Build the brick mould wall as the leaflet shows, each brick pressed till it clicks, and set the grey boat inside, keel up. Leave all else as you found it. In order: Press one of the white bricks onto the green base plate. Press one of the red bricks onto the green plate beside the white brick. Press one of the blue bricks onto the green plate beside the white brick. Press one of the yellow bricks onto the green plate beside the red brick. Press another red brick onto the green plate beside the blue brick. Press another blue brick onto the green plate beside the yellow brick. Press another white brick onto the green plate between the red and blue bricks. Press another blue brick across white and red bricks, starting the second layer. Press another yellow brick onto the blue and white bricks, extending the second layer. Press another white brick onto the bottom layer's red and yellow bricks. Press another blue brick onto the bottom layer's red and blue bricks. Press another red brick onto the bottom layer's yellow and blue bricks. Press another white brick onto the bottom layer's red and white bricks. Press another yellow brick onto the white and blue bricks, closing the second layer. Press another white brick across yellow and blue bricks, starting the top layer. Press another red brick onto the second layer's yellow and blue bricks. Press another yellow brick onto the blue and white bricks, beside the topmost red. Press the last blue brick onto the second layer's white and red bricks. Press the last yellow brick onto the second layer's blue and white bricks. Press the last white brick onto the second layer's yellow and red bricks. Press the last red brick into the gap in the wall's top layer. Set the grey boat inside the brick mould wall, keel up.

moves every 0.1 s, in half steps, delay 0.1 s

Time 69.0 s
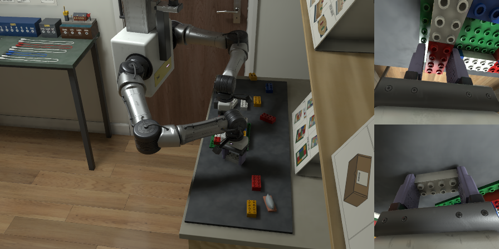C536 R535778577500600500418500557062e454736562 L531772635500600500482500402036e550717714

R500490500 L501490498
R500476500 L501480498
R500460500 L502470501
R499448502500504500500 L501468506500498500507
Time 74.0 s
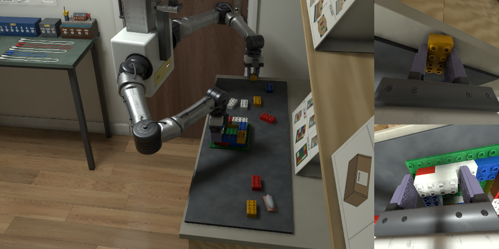C536 R520772609500600500518500598070e454737562 L575779742497598482600504506030e541722823

R501476498 L500474500
R497462498 L501460498
R491452492 L499448494
R474450474 L490444475502502501500
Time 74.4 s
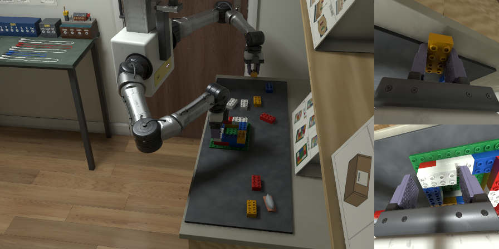C536 R520766608500600500518500598070e454735562 L575772742497598482600504506030e541720824

R452458456 L479450451503504499500e525472468
R429472432 L466466419503504499500e542472441
R414488420 L456482394506506499500e556480419
R410498417 L448494380506508499500e561484399
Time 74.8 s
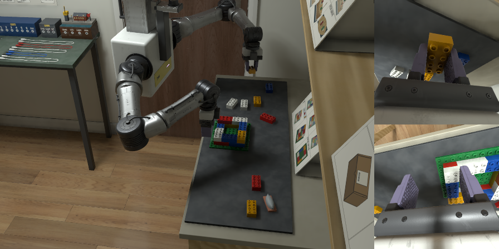C536 R510758599500600500518500598070e441729559 L571763732497599484600503504030e546715817

R417500422 L449498375504508498500e557480387
R436504441 L449500375504508498500
R456504461 L447500374506508499500
R480504480 L450502374506506499500
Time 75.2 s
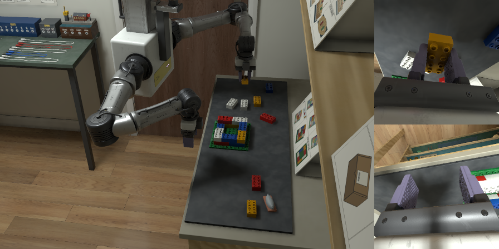C536 R492759583500600500518500598070e416724559 L558762702498599489600502497030e558711793

R495504492 L448502373504506498500e522488360
L447500374504508498500e510488357
L449498375504508498500e498492357
L449500375503508499500e486494361
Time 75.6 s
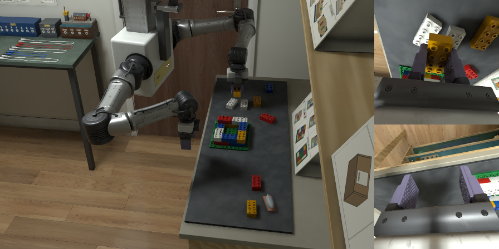C536 R490759581500600500518500598070e412723560 L546763675499600493600500492030e563709761

L447500374503508499500
L449500375504508498500
L450500374506508499500
R498500499 L452500378504506500500
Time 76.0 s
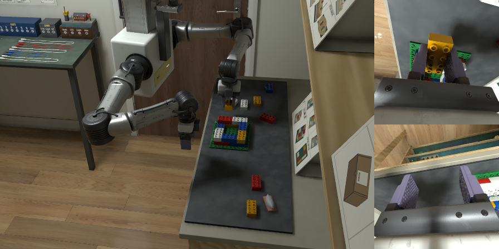C536 R490759581500600500518500598070e412723560 L534763648500600497599500486030e558708731

L454502389503506499500
L465506417501506498500
L478510446501504498500
L493510474
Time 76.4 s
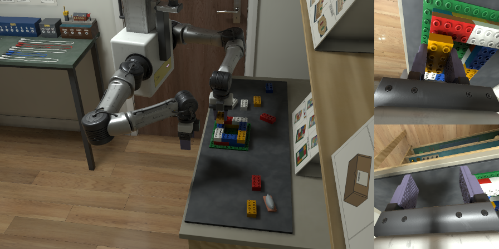C536 R490759581500600500518500598070e412723560 L525764626500600500598500482030e545710707

L501508491
L503504499
L502502501
hold
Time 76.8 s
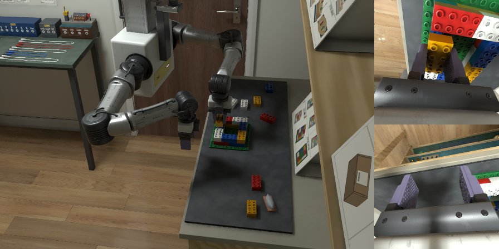C536 R490759581500600500518500598070e412723560 L524765624500600500598500482030e542712703

hold
L501506498492500502500
L500512496485500505500
L502512501488500504500
L502506504496500502500
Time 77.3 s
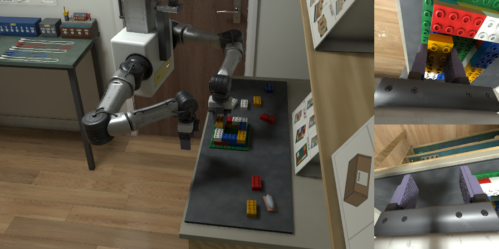C536 R490759581500600500518500598070e412723560 L524766624498600495598501482030e544713705

L501508503502500501500
L499510502507500500500
L499514502513500499500
L498514499514500497500
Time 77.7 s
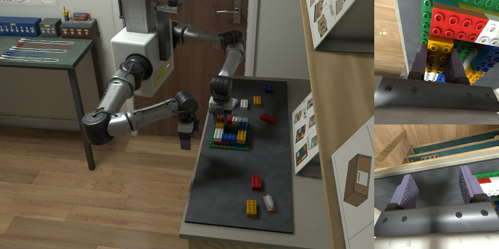C536 R490759581500600500518500598070e412723560 L525768624497600495598502482030e545714706

L500514500
L500512500
L502516501
L501522498
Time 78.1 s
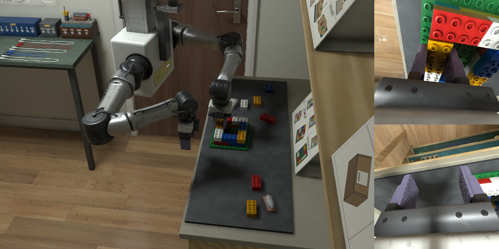C536 R490759581500600500518500598070e412723560 L524771624499600501598501482030e543715703

L500528500
L500534500
L500536500
hold
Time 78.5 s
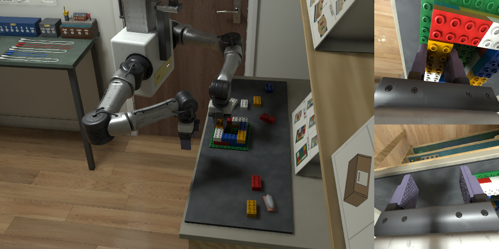C536 R490759581500600500518500598070e412723560 L525772624499600501598501482031e542716703

hold
L500514500
L500506500500500500510
L500504500500500500508
hold
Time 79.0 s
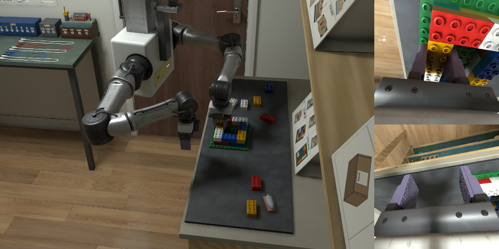C536 R490759581500600500518500598070e412723560 L525772624499600501598501482030e542716703

hold
L500498500
L500490500
L500480500
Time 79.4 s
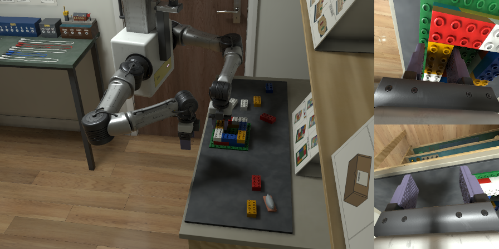C536 R490759581500600500518500598070e412723560 L525772624499600501598501482038e542716703

L499470502
L501466506
L506472520500504500500
L513482539500508500500
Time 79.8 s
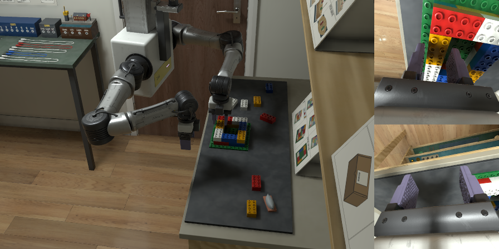C536 R490759581500600500518500598070e412723560 L525766625499600501598501481038e543713704

L523492569500510500500
L529498589500514500500
L532500603500516500500
L534500607500516500500
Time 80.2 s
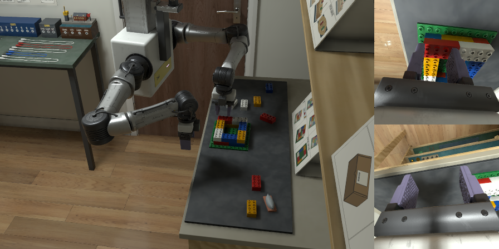C536 R490759581500600500518500598070e412723560 L530764641499600500596501472038e551710716

L536502608500516500500
L534504607500518500500
L532508603502518501500
L530516595502516501500e517500593
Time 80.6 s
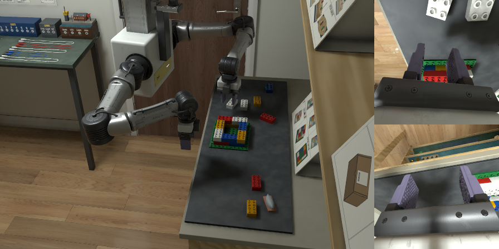C536 R490759581500600500518500598070e412723560 L538764664500600500592500460038e560710739

L522524573500512500500e511508573
L514526549501508498500e507512549
L507524523
L503518507
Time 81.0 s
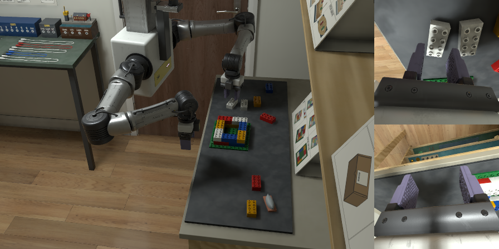C536 R490759581500600500518500598070e412723560 L542769678500600500588500453038e563711755

hold
hold
hold
L500514500
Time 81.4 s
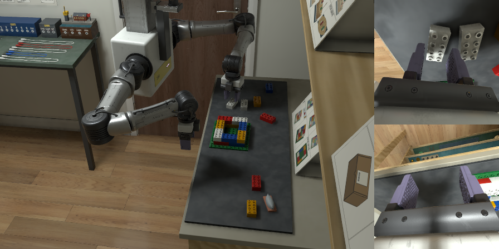C536 R490759581500600500518500598070e412723560 L542771678500600500588500453038e563713756

L500526500
L500530500
L500528500500500500483
L500520500
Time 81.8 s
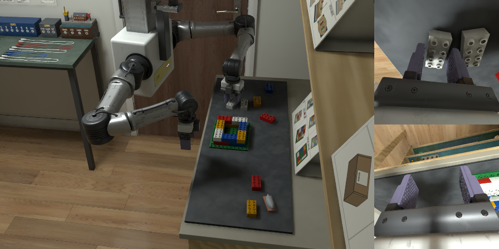C536 R490759581500600500518500598070e412723560 L542776678500600500588500453038e563715755

L498512499
hold
L500502500
hold
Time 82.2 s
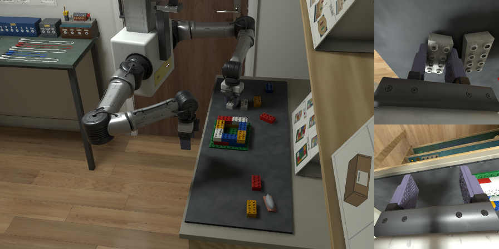C536 R490759581500600500518500598070e412723560 L542778678500600500588500453030e564717755

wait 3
R506500499500496500475 L500490500
R515500498500488500500 L500476500
R537500497500468500500 L501456498
R558500494500448500500 L499444494500504500500
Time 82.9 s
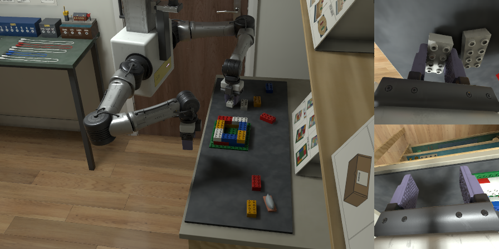C536 R492759581500600500511500599069e413723560 L542775678500600500588500453030e563716755

R575500490500432500500 L492440476500514500500
R585500489500422500500 L482444451500528500500
R588498487500418500500e587516501 L470458417500546500500
R588498487498418499500e587508505 L459474392500560500500
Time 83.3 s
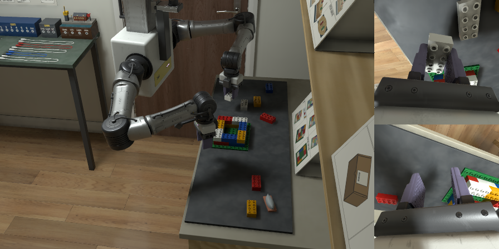C536 R509759579499600501459499591045e429728558 L539762670500600500580500440030e562709750

R588500487499418497500 L455488377500568500500
R590500488499418497500 L452496373499570502500e457504373
R589500490498418499500 L453500376500570500500
R589500490498418499500 L458502386498564499500
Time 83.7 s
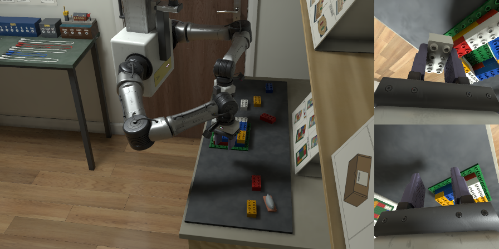C536 R529759576500600500414500551045e448730560 L529760644499600501541501409030e555709725

R585506489500420500500 L467504413498548499500
R579510491498428499500 L479506444498532499500
R563516494499444497500 L491506473497516501500
R541520495499462497500 L498504492497506501500
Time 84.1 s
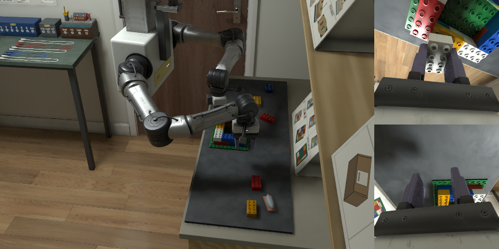C536 R546760574500600500400500497045e465730565 L522761627500600501509501400030e545711706

R519518496498482499500
R506514499500494500500
hold
hold
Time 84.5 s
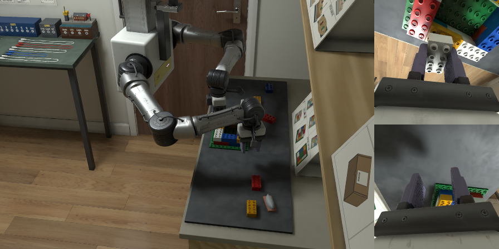C536 R550764573500600501401500484045e470732567 L522761627500600500508500400030e544712706

R501500498
hold
R500500500
B507502493
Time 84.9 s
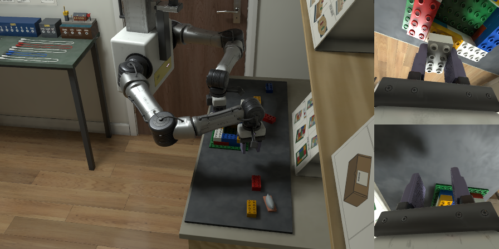C536 R550764573500600500401500484045e470732567 L522761627500600500508500400030e544712706

B521504481
B536506468
B548509458
B555513451
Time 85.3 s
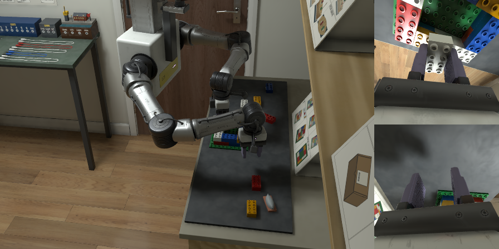C536 R551764564500600500400500491045e470732564 L527761620500600500501500400030e552712699

B556515449
B553516452
B545516458
B534513468
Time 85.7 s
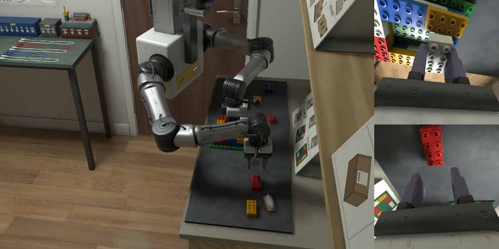C536 R553764547500600500400500506045e473732559 L538761605500600500487500401030e574712680

B520508480
hold
L494502501
hold
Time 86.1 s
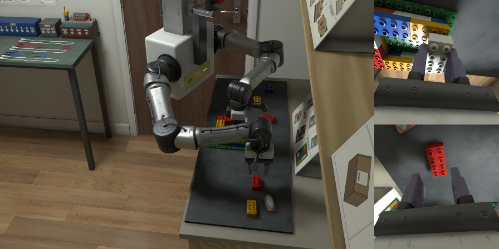C536 R553764542500600500401500511045e474732557 L541761601500600500482500402030e583712671

hold
hold
hold
hold
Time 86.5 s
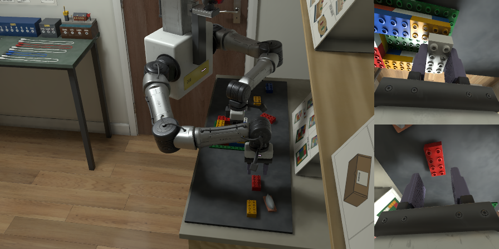C536 R553764542500600500401500511045e473732557 L540761601500600500482500402030e582712672

hold
hold
L501500498
L504502498
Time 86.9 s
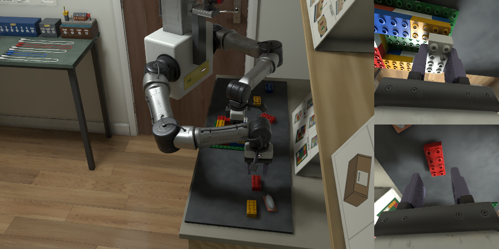C536 R553764542500600500401500511045e473732557 L540761601500600500482500402030e582712672

L503506499
L503508499
L501508498
L500506500
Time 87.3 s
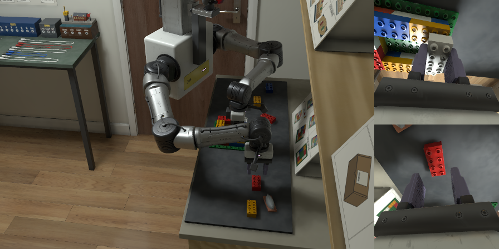C536 R553764542500600500401500511045e473732557 L541762601500600500482500402030e582712671

L500504500
L500502500
hold
hold
R500512500 L500508500
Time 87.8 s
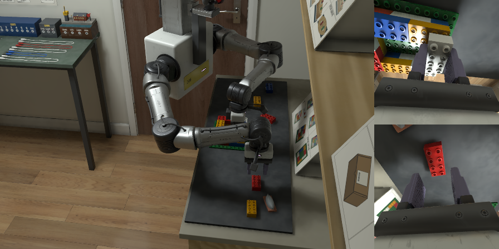C536 R553764542500600500401500511045e473732557 L541763601500600500482500402030e582713671

R501526498 L497516501501500498500
R499534497 L497516501
R499536497 L500514500
R501534498 L503516499
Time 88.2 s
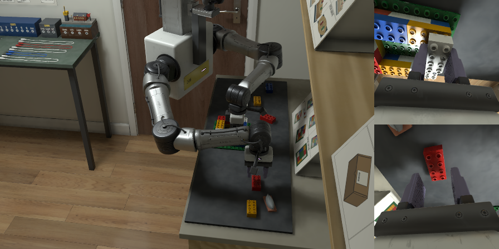C536 R553768542500600501401500511045e473734557 L540765601501600500482500402030e582714671

R500530500 L500522500
R500528500 L500528500
R497528501500500500476 L502534501
R499520502 L502536501
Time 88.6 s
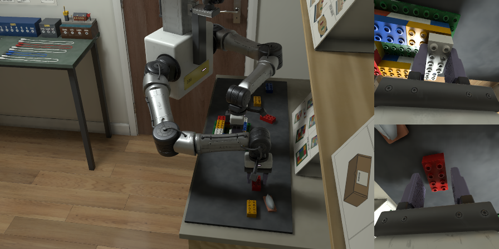C536 R553775541500600500401500511045e473737558 L540766601500600500482500402030e582714671

R499512502
R499506502
hold
hold
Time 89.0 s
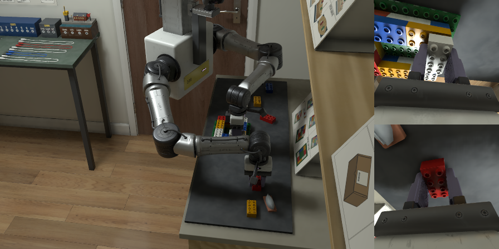C536 R553778541500600500401500510031e473738558 L540766601500600500482500402031e582714671

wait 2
L500514500
L500498500
L502496501
hold
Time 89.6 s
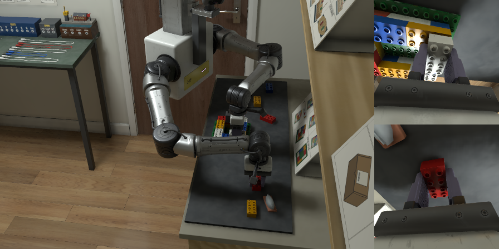C536 R553778541500600500401500510030e473738558 L540766601501600500482500402030e582715671

L500502500
L500508500
L500516500
L500520500
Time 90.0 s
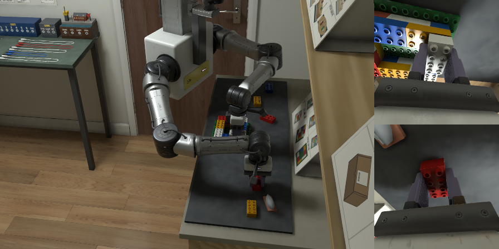C536 R553778541500600500401500510030e473738558 L541767601501600500482500402030e582715671

L500526500
L499530502
L499528502
hold
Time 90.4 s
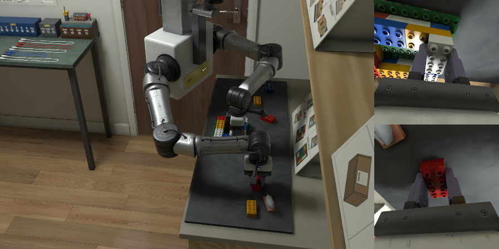C536 R553778541500600500401500510030e473738558 L541767601500600500482500402030e582715671

hold
L499516502
L499506502500500500510
L499504502500500500508
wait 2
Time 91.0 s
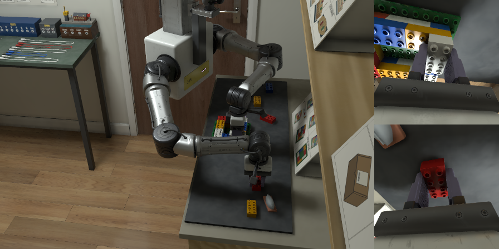C536 R553778541500600500401500510030e473738558 L541768601500600500482500402035e582715671

R499500502 L500498500
R499490502 L500490500
R499476502 L500480500
R500456500 L500472500
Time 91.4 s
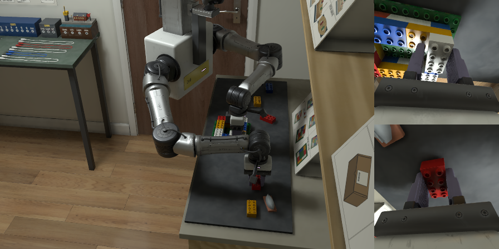C536 R553777542500600500401500511030e473738558 L541766601500600500482500402038e582715671

R501442503 L502466504500496500507
R499436521 L508472521500486500500
R496438545500502500500 L517482541500476500500
R494450574e490480496 L528492572500460500500
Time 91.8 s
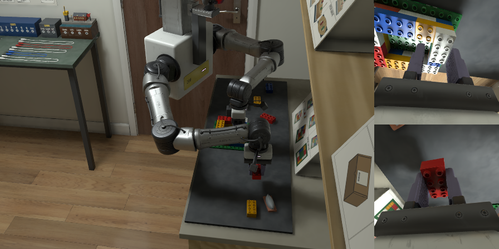C536 R552764545500600500401500511030e473733557 L542760604500600500489500401039e583711673

R493466597502502501500 L536498593500446500500
R492482611502504501500 L542500607502438501500
R490496614e504496500 L543500612502434501500
R489502616502504501500e507486500 L543500612500432500500
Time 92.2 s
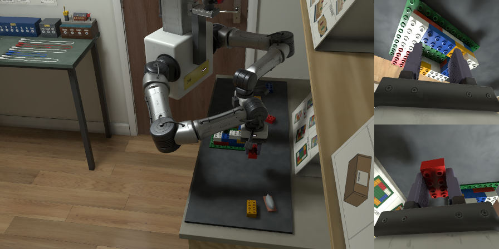C536 R551758566500600500401500513030e471731557 L550759624500600500529500404045e597708687

R489500616e513490501 L543502612500432500500
R489500616502504501500e526500504 L543502612502434501500
R490502617502504501500e540498508 L543500612502434501500
R491504612e544484509 L543506612502434501500
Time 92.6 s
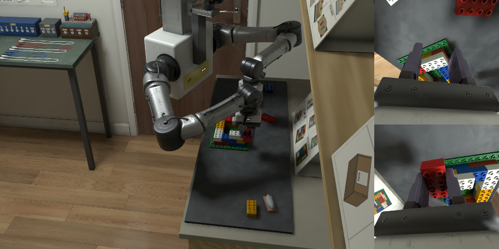C536 R548758590500600500401500516030e475729557 L559759648500600500571500430045e610705708

R492504603502502501500e544482509 L544510610502434501500e527494614
R494508577502504501500 L542522607502436501500
R496510552 L540532598501440498500
R497512527 L527540576501454498500
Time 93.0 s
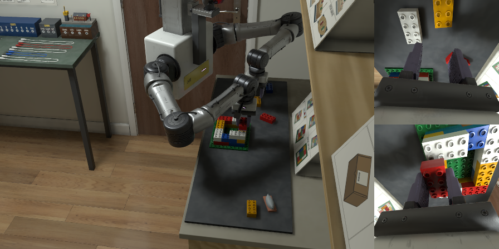C536 R547759609500600500402500518030e483727559 L569762671500600500596500472045e617705733

R498508511 L517536548500472500500
L509530523502486501500
L505522508
L502512501
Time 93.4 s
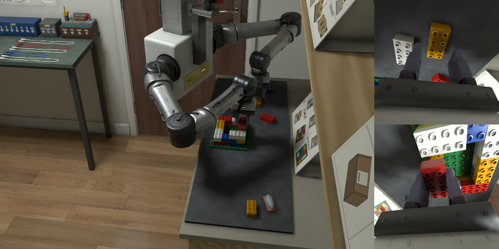C536 R547760612500600501402500518030e485728560 L572770681500600500600500490045e618710747

L500504500500500500500
hold
hold
R500512500 L500514500
R500524500498500499500 L500528500
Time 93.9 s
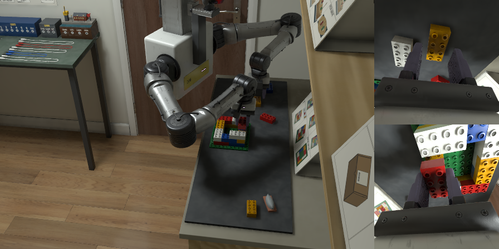C536 R547760612500600501402500518030e485728560 L572771681500600500600500491045e618711747

R500528500 L500532500
R500524500 L500528500500500500476
R501516498 L500520500
R499510497 L500512500
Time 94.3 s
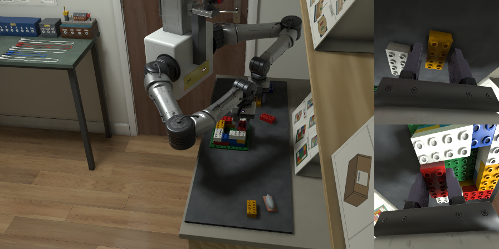C536 R547765612500600500402500518030e485731560 L572777681500600501600500490045e619715746

R498514499
R500520500
R500528500 L500500500
R500530500
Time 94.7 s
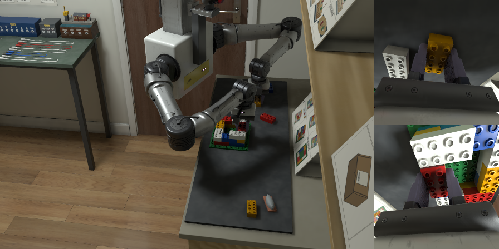C536 R547766612500600500402500518030e484732560 L572778681500600500600500490031e619716746

R498528499
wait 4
L498500503
hold
hold
